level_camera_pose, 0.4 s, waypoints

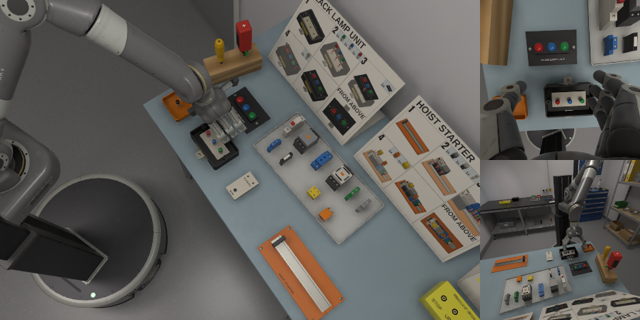R -48 1167 559, 25 96 14, 49 -1 -87, 123, tips 0 -77 177, 30 70 178, 0 70 178, -30 70 178. Camera 1287, 0 94 33, 100 0 0
R488792390525596514549499413123t500500500i500500500m500500500r500500500

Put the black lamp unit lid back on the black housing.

R492789396512598517583500444097t500511499i500483500m500483500r500483500
